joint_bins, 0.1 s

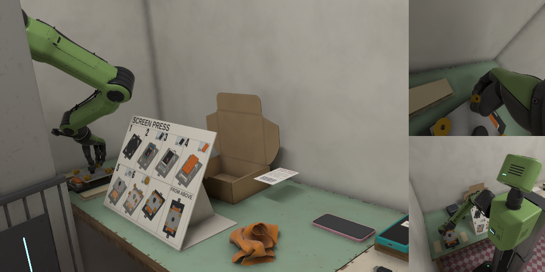R joints -34 49 106 -68 101, 271 -488 49, 2 -3 -100, 33 -94 4, 17, tips 15 32 124, 24 63 125, 6 64 125, -10 42 57. Torso joints 788. Base. Camera -1096 345 528, 66 -70 -26, -74 -66 -10

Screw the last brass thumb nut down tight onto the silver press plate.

147 117 119 95 145 5 128 128 128 128 128 128 128 128 128 128 129 127 128 128 128 128
